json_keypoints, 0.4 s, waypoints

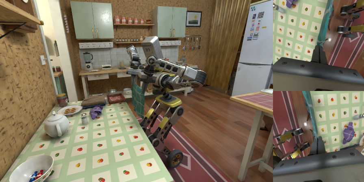R 337 70 997, 25 18 -95, 96 -14 22, 2. L 364 275 998, 19 -24 -95, -97 13 -23, 2. Base. Camera 796 984 1268, -45 -84 -31, -87 48 -4
{"right": {"points": [307.1, 48.4, 1111.6, 326.1, 71.0, 994.8, 347.2, 68.0, 999.7]}, "left": {"points": [340.7, 302.9, 1112.5, 353.5, 276.0, 995.8, 374.5, 273.2, 1000.7]}, "base": [0.0, 0.0, 0.000]}

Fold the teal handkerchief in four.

{"right": {"points": [294.7, 49.5, 1066.2, 309.1, 72.7, 948.8, 330.7, 69.7, 952.9]}, "left": {"points": [320.7, 305.6, 1065.8, 336.7, 279.7, 949.2, 358.2, 276.6, 955.0]}, "base": [0.0, -0.1, 0.000]}
